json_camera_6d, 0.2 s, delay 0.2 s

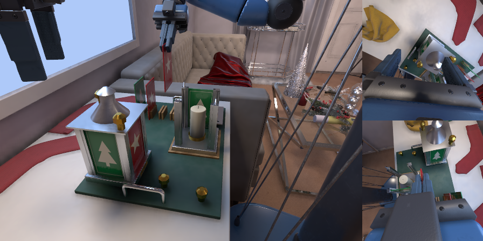R -43 -209 577, -15 95 -26, -98 -11 18, 6. L -209 -92 316, -3 85 53, -23 -52 82, 94. Base. Camera 1179, 0 -86 -51
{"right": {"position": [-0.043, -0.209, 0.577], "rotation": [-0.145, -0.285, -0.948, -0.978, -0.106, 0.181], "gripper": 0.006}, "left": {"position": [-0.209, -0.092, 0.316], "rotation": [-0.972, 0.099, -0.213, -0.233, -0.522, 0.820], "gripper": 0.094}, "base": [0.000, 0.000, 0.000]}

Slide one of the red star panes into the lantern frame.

{"right": {"position": [0.014, -0.221, 0.500], "rotation": [-0.148, -0.269, -0.952, -0.978, -0.100, 0.181], "gripper": 0.000}, "left": {"position": [-0.209, -0.092, 0.316], "rotation": [-0.972, 0.098, -0.214, -0.233, -0.523, 0.820], "gripper": 0.094}, "base": [0.000, 0.000, 0.000]}
